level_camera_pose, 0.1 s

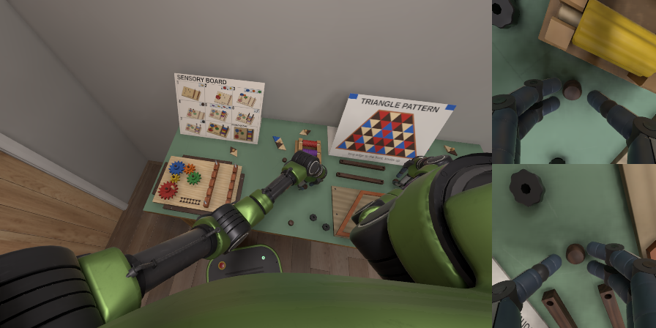R 700 811 368, 0 100 0, -46 0 -89, 27, tips 0 -22 146, 12 22 146, -12 21 147. L 273 810 340, 0 100 0, 98 0 18, 28, tips 0 23 146, 12 -22 147, -12 -22 147. Base. Camera 838, 0 88 48, 100 0 0
R675703342500600500454500411027t500500500i500500500m500500500 L568703335500600500598500518028t500500500i500500500m500500500 B500500500

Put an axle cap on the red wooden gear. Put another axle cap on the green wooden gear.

R675706342500600500454500411018t500505500i500496500m500494500 L568706335500600500598500518020t500495500i500505500m500505500
